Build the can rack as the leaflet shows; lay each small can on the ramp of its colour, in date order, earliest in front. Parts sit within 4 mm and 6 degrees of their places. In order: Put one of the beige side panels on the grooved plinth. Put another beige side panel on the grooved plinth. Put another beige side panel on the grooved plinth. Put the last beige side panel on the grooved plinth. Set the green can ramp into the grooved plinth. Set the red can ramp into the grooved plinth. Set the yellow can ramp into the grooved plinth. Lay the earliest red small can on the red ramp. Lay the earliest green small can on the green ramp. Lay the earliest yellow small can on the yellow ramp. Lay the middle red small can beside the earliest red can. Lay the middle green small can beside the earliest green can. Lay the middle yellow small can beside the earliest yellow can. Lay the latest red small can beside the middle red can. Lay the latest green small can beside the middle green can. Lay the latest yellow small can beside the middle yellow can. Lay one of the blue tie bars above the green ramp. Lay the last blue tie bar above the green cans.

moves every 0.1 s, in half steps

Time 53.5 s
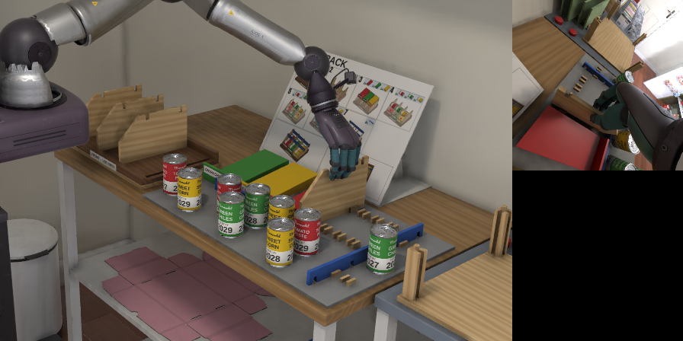C523 R552679674492599509566512426003t515538625i521556624m504556623r487556622l473567609e458585707

R498482499
R498462499
R498432499
R498408499
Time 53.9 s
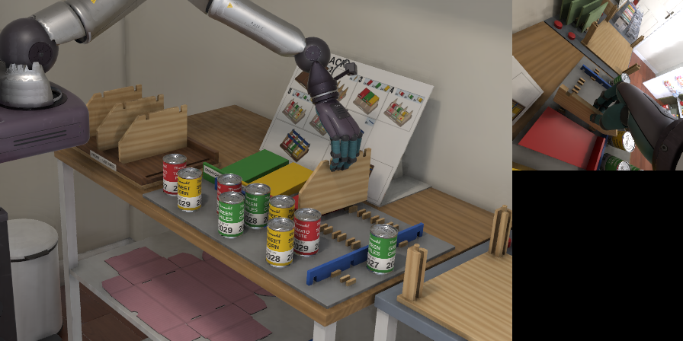C523 R552672674492599509566512426003t515538625i521556624m504556623r487555622l473567609e457582707

R498388499
R494378500
R477382512
R452394525
